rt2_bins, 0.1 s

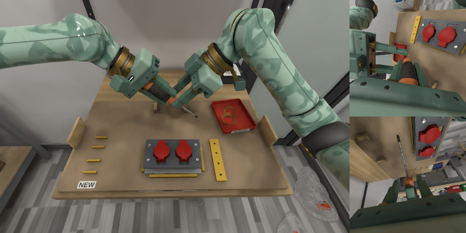R 467 -7 207, -1 64 -77, -100 -3 -1, 46. L 466 21 209, 2 -70 -71, -1 71 -70, 29. Base. Head 0 50. Camera 151 0 499, 64 0 -77, 0 -100 0

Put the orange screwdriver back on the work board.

0 128 131 125 128 128 128 149 128 128 128 128 128 128 255 128 128 128 128 128
